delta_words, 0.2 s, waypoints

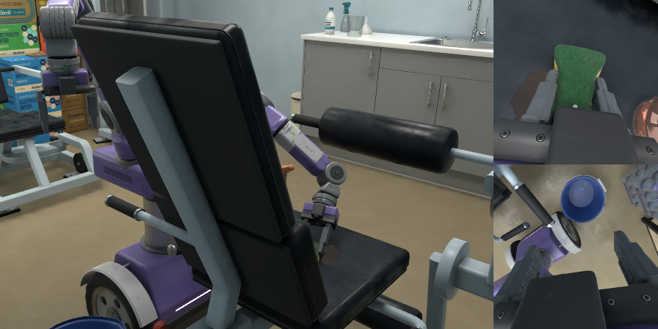R -397 308 1103, 1 100 0, -90 0 -43, 94. L 185 672 1202, -31 68 -66, -91 0 42, 46. Camera 1257, 1 34 94, 100 -2 0

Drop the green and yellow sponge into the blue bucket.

R right 0 L right 30 down 3 near 7 ccw 5 close 4
